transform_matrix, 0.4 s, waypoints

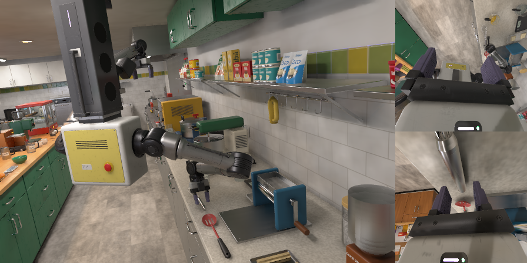R 231 -348 921, -29 -19 -94, 56 -83 0, 47. L 507 28 1572, 0 0 -100, 0 -100 0, 94. Base. Camera -1070 -802 1588, 93 31 -21, 29 -95 -11
right matrix: 0.779 0.557 -0.288 0.231 0.523 -0.831 -0.192 -0.348 -0.346 -0.001 -0.938 0.921; gripper: 0.047
left matrix: 1.000 0.001 0.000 0.507 0.001 -1.000 -0.001 0.028 0.000 0.001 -1.000 1.572; gripper: 0.094
base: 0.000 0.000 0.000

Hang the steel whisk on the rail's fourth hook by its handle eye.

right matrix: 0.782 0.553 -0.287 0.234 0.519 -0.833 -0.191 -0.345 -0.345 0.000 -0.939 0.900; gripper: 0.042
base: 0.000 0.000 -0.001
